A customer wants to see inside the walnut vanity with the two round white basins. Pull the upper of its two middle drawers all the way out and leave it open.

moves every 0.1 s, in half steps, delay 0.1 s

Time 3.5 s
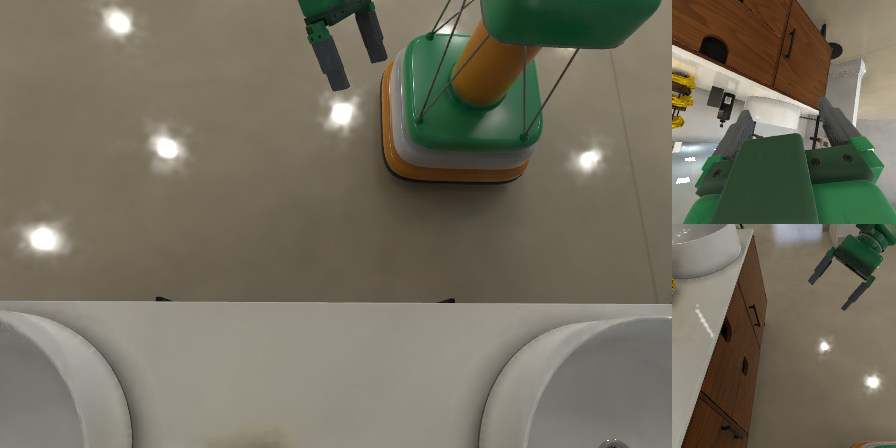C575 R520653349541564435561534571094e512559433

hold
R497506490499500502500
R493514475498498509500
R486524456496496516500
R481534439494496522500
R477546421493496529500
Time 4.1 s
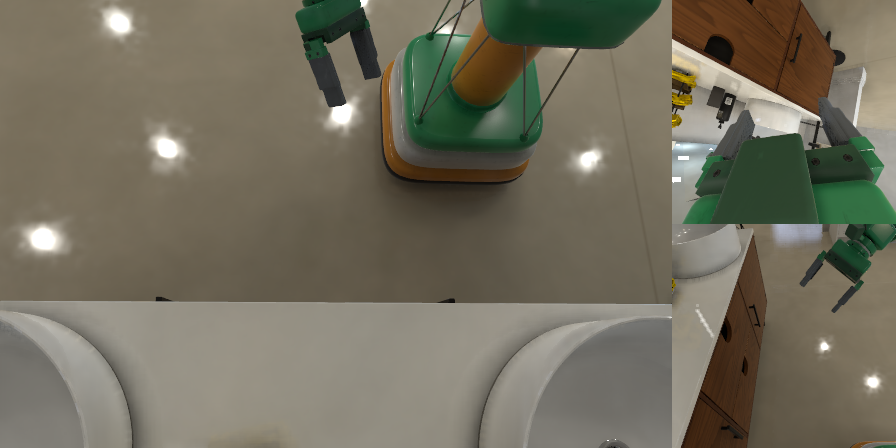C575 R517658340536566434555542572094e511563426

R474554405493494535500
R472558398494492539500
R470562396496492538500
R469564401498492538500e510542394
R473566402500492539500e514536382
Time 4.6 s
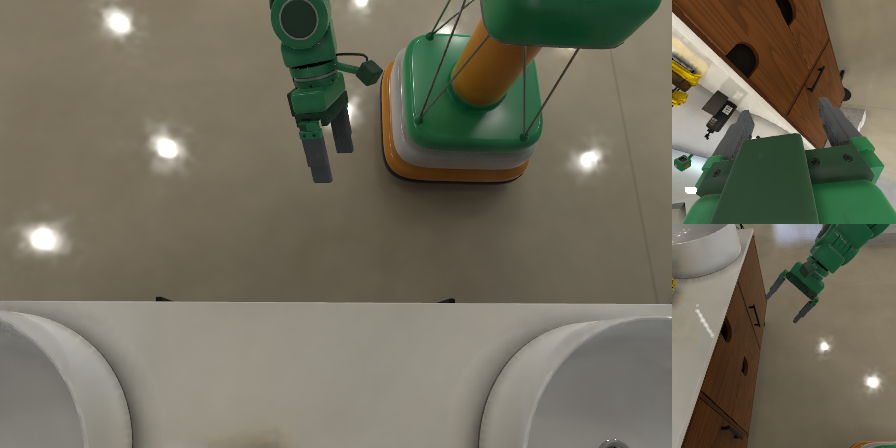C575 R510674313521571433532559574094e512575401

R471568402500492539500e518534377
R474572405504490538500e524540373
R483570414505490534500e532546388
R484564426504492530500e535548408
R490550447504496524500
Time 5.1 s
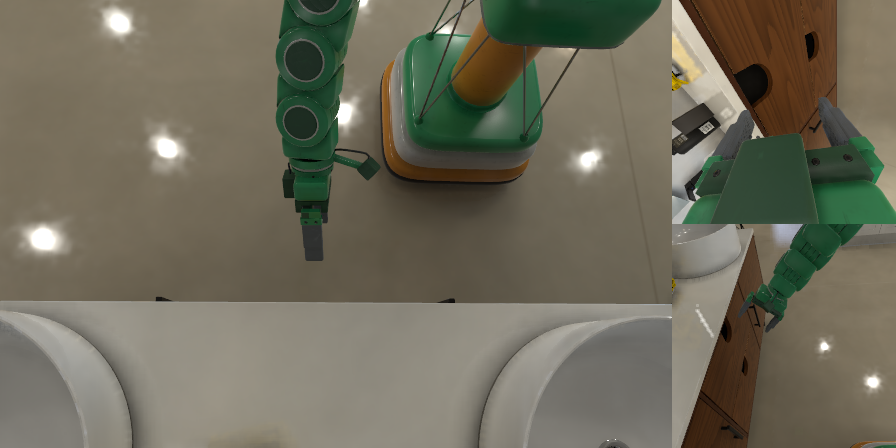C575 R504692289505577436506563577094e518587369

R494536464502498516500
R497522480501498510500
hold
hold
hold
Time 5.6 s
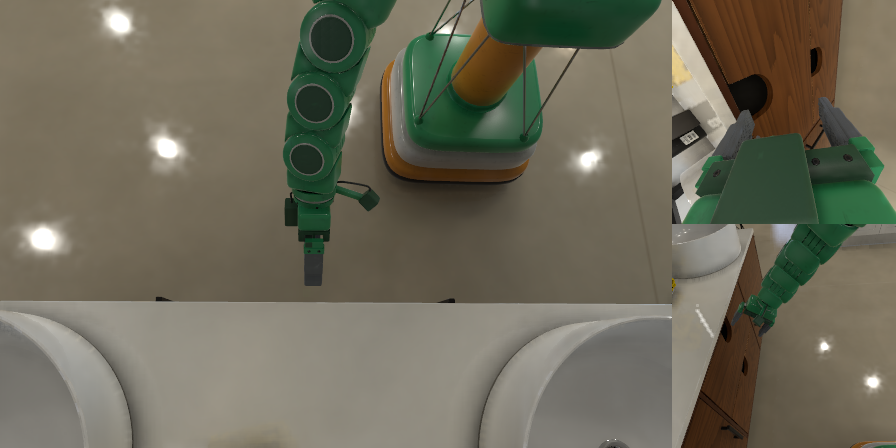C575 R503698284500578437499563578094e522591363

hold
hold
R499522480
R495544460500502500500
R495560450e526558429
R494566448e521562424
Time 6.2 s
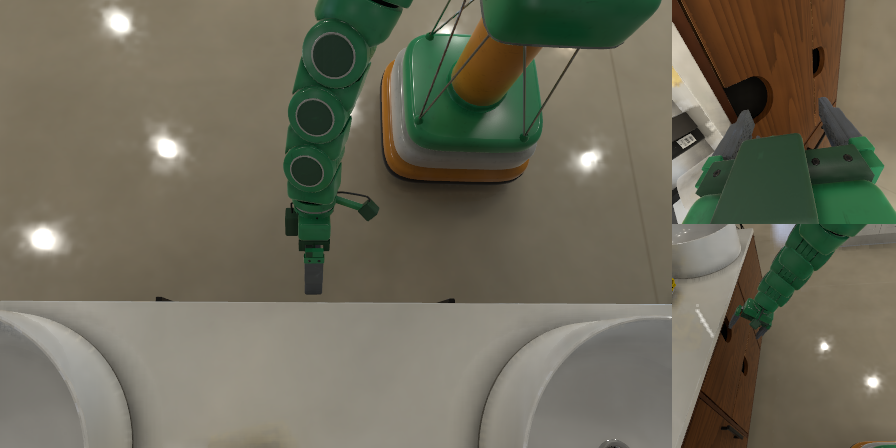C575 R503703278500578437500563578094e526599353

R497560451
R496550462
R497542474
R496536485
R497530490
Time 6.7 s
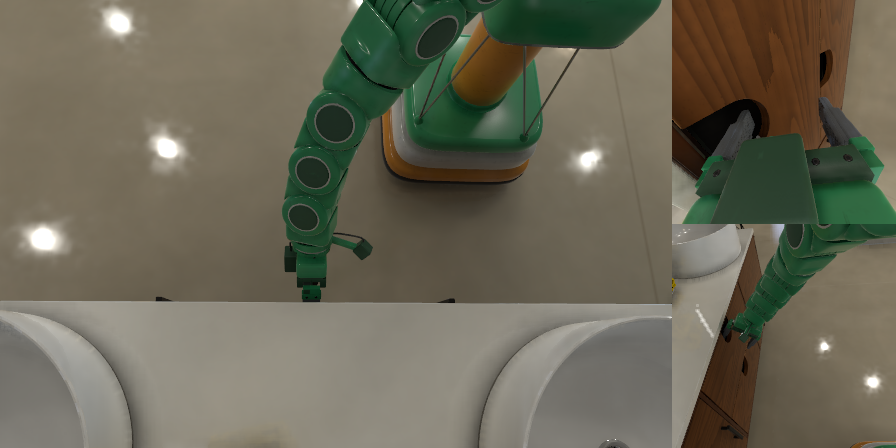C575 R502718268500578438500562578094e531613340

R499528496
R500518500
hold
R500504500
hold
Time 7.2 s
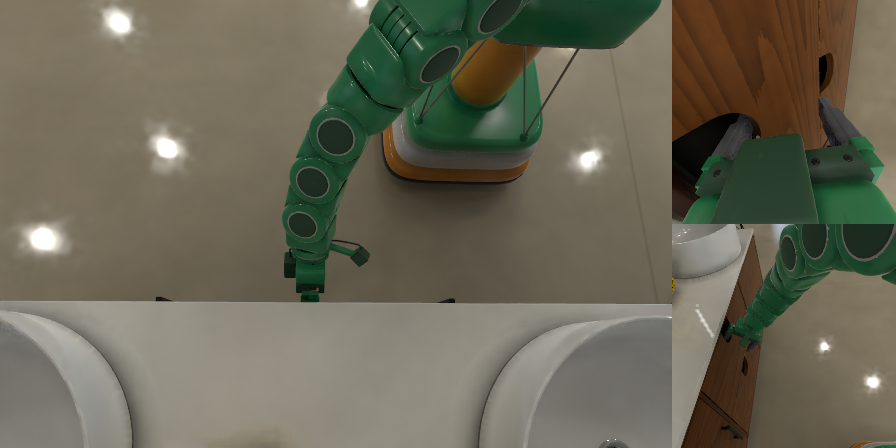C575 R502722267500577437500563577094e533617339

R499502504
R500502516
R502502537
R501502566
R501504589e462478575
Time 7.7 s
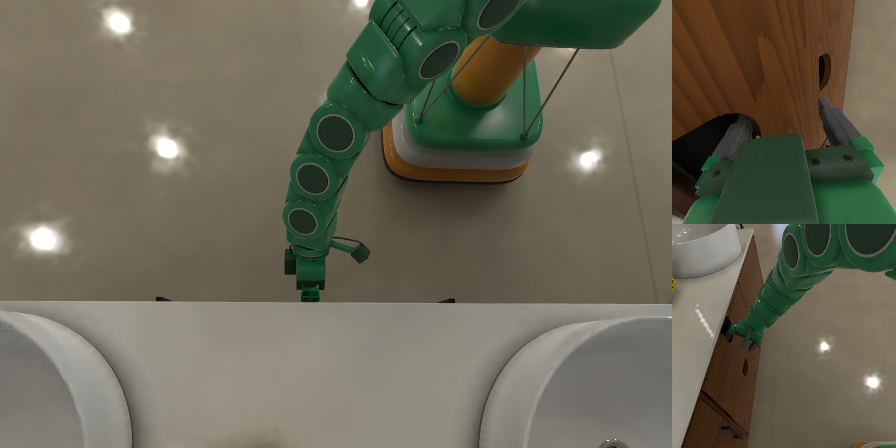C575 R502722271499578437500563578094e531615344

R502504605e445476594
R502504613e439476604
R502504615e439482610
R503502617e442486613
R503500617e447490616
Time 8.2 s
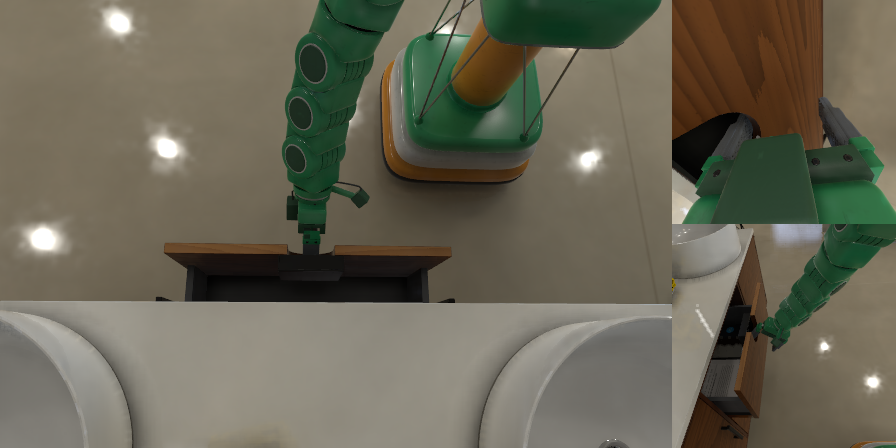C575 R502723300499578437500563578094e517610373

R502500615e451494617
R502500613e455496616
R500500614e461498616
R500500616
R502500613
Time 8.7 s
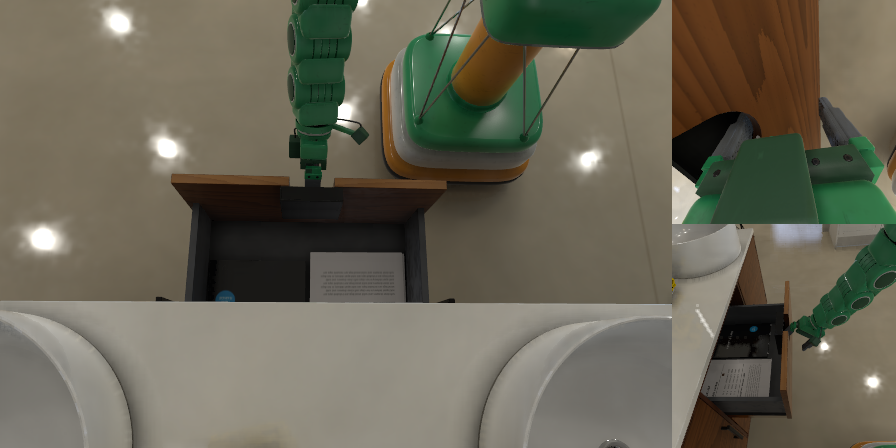C575 R502723330498578437500563578094e507610406

R500500606e477500606
R499502596
R503502572
R500502554
R499502535
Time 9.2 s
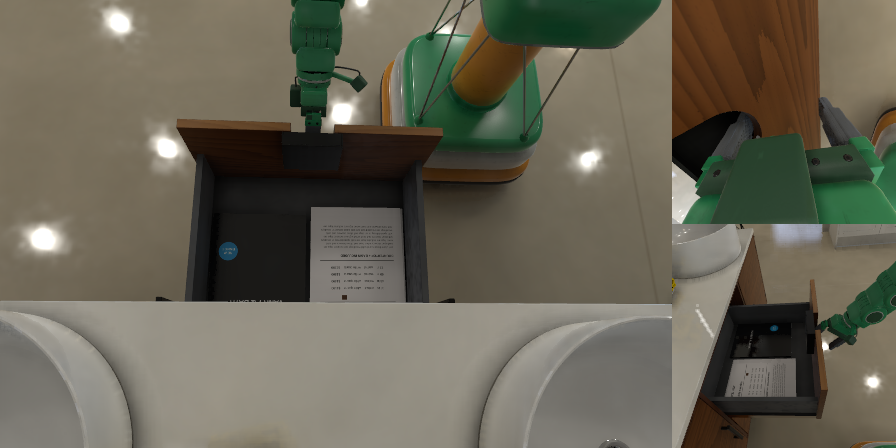C575 R503723354499578437500563578094e505611430

R500500523
R499500513
hold
hold
R502490506
